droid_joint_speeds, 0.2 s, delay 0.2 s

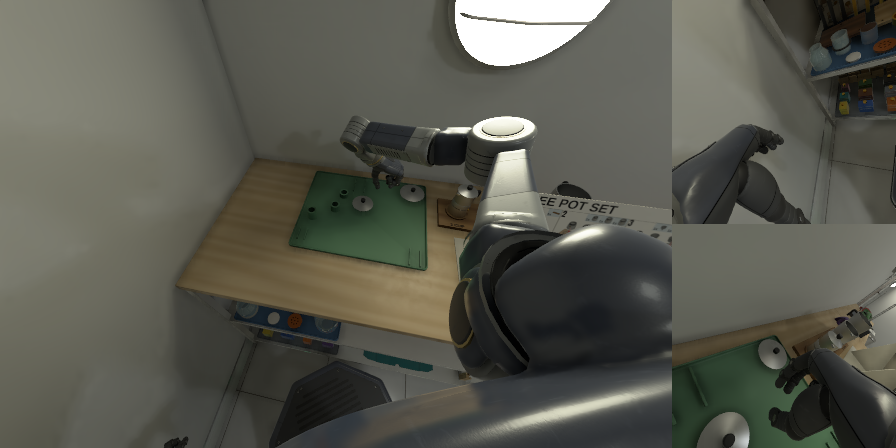R joints 40 86 -106 61 62 -93 123, 557 -409 909, 0 0 -100, -14 -99 0, 25, tips 15 27 124, 24 67 125, 6 67 125, -10 41 66, -21 39 59. L joints -35 -55 21 77 14 9 19, 140 363 601, 0 0 -100, -100 -10 0, 96, tips 15 12 123, 21 -106 124, 4 -106 125, -13 -107 122, -28 -104 102. Torso joints 600. Base. Camera 100 -31 1453, 55 -25 -80, -41 -91 0

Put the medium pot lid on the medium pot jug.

[-0.14, -0.14, -0.03, -0.16, -0.08, 0.16, -0.08, 0.74, 0.000, 0.000, 0.000, 0.000, 0.000, 0.000, 0.000, 0.000, 0.000, 0.000, 0.000, 0.000, 0.000, 0.000, 0.000, 0.01, -0.01, 0.00, 0.02, 0.00, -0.01, 0.00, 0.00, 0.000, 0.000, 0.000, 0.000, 0.000, 0.000, 0.000, 0.000, 0.000, 0.000, 0.000, 0.000, 0.000, 0.000, 0.000, -0.004, 0.000, 0.000, 0.00]
